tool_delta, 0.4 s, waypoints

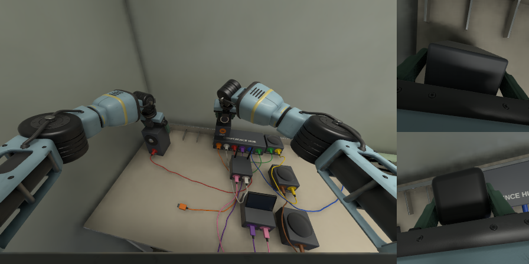R 139 386 589, 11 85 51, 98 0 -20, 70. L -223 461 573, 6 96 26, 97 0 -24, 110. Base. Head 0 40. Camera 590, 0 65 76, 100 0 0

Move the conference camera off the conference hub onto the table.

R447423453503501495490 L522512425498500508500 B500500500
